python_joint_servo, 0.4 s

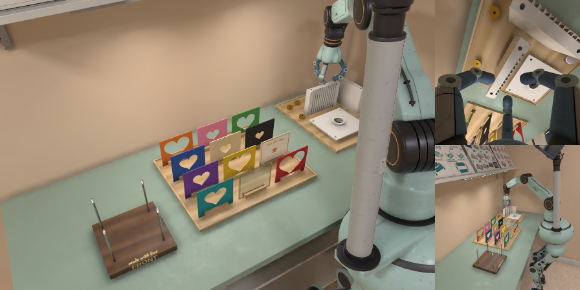R joints 27 46 66 4 60 152, 548 -290 145, 0 0 -100, -100 2 0, 47, tips 0 -32 132, 27 16 132, -27 16 132. Torso joints 273. Base. Camera -386 692 876, 69 -36 -62, -49 -87 -4
arm.servo_j([0.477, 0.801, 1.157, 0.072, 1.054, 2.659])
arm.gripper.move(0.047)
arm.move_thumb(0.000, -0.032, 0.132)
arm.move_index(0.027, 0.016, 0.132)
arm.move_middle(-0.027, 0.016, 0.132)
torso.move(0.273)
base.move(0.000, 0.000, 0.000)

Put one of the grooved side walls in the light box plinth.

arm.servo_j([0.472, 0.857, 1.183, 0.075, 0.973, 2.657])
